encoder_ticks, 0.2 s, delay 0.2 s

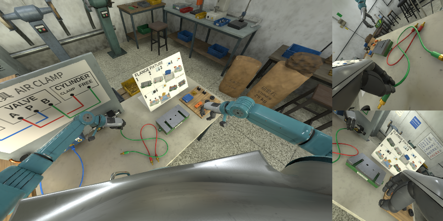R joints 1 60 -25 115 44 -47 13, 381 -301 162, 0 0 -100, 91 42 0, 20, tips 15 29 124, 24 64 126, 6 64 125. L joints 28 36 -43 74 79 -53 -77, 449 216 70, 16 2 -99, -16 99 0, 0, tips 15 -37 126, 24 -50 126, 7 -51 126. Torso joints 490. Base. Camera 93 -13 716, 55 -10 -83, -18 -98 0
2061,2731,1762,3361,2549,1518,2198,20,15,29,124,24,64,126,6,64,125,2364,2455,1555,2888,2945,1449,1174,0,15,-37,126,24,-50,126,7,-51,126,490,0,0,2048

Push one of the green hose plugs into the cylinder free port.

2061,2731,1762,3361,2549,1518,2198,20,15,29,124,24,65,126,6,64,125,2365,2451,1557,2872,2951,1450,1158,0,17,-54,120,22,-42,122,6,-44,122,490,0,0,2048
